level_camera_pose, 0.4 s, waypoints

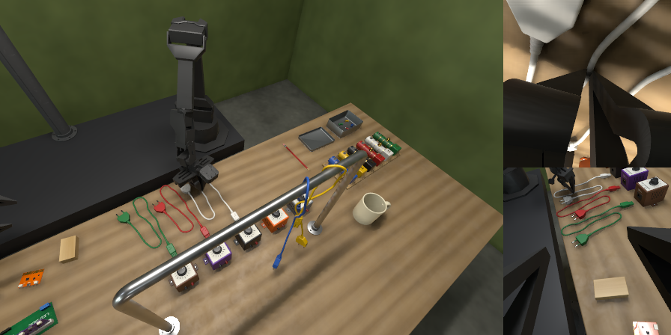R -528 566 266, 84 43 33, 40 -9 -91, 66. L -123 766 487, 20 96 -20, 66 2 75, 4. Camera 782, 6 79 61, 100 -8 0
R368642317584543533540491409066 L469692372520596480566502575004

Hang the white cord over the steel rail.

L472656370540578452581495558000
